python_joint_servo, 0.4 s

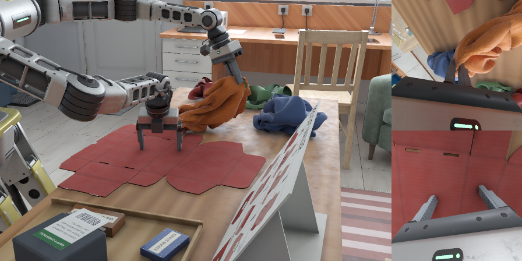R joints 63 8 -84 73 70 -71 -23, 451 66 17, 1 26 -97, 100 -3 0, 100. L joints 90 28 -98 49 93 -59 -121, 684 238 173, 42 -12 -90, -54 76 -36, 8. Torso joints 415. Base. Camera 579 -1168 534, -2 93 -35, 100 2 1
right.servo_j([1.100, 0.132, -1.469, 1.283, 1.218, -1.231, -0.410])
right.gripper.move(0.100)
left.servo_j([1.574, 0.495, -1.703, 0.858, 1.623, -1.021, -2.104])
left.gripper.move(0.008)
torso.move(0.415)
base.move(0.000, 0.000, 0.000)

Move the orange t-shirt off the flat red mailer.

right.servo_j([1.092, 0.128, -1.473, 1.270, 1.214, -1.221, -0.416])
left.servo_j([1.477, 0.459, -1.703, 0.848, 1.548, -0.852, -2.050])
left.gripper.move(0.006)
